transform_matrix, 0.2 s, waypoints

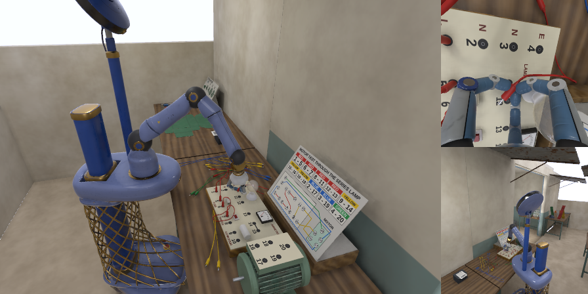R 544 4 84, 10 26 -96, 99 -11 7, 6, tips 0 -15 131, 7 6 129, -7 6 128. Base. Camera 472 -1036 909, -3 88 -48, 100 3 1
matrix: 0.085 0.991 0.099 0.544 0.960 -0.108 0.258 0.004 0.266 0.073 -0.961 0.084; gripper: 0.006; thumb: 0.000 -0.015 0.131; index: 0.007 0.006 0.129; middle: -0.007 0.006 0.128
base: 0.000 0.000 0.000

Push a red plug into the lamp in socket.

matrix: -0.145 0.959 0.243 0.545 0.779 -0.041 0.625 0.026 0.610 0.280 -0.742 0.090; gripper: 0.000; thumb: 0.000 0.001 0.118; index: -0.004 -0.006 0.116; middle: 0.005 -0.005 0.116
